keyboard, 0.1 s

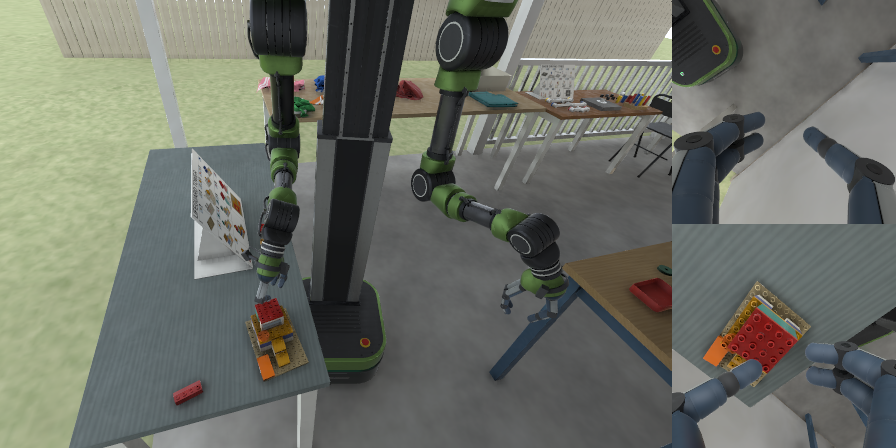R -119 739 560, 0 100 0, 33 0 95, 37, tips 0 -28 130, 12 26 131, -12 26 130. L 522 659 477, 0 100 0, 84 0 -54, 38, tips 0 28 146, 12 -27 146, -12 -27 147. Base. Camera 879, 5 65 76, 100 -8 0

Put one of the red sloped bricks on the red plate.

R> z8 thumb 0 -6 6 index 0 6 6 middle 0 6 6 L> x1
